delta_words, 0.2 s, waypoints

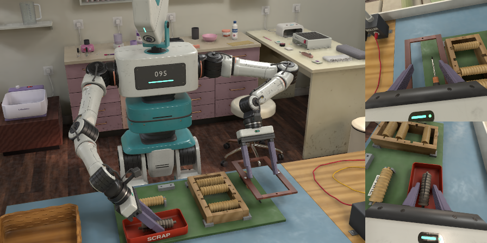R -104 894 1135, 60 79 15, 24 0 -97, 43. L 268 829 1335, 14 82 -56, -97 0 -24, 87. Base. Camera 927, -1 42 91, 100 3 0

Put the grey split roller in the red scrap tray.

R left 1 up 20 away 1 tipaway 0 L up 1 tipaway 0 open 4 B500500500
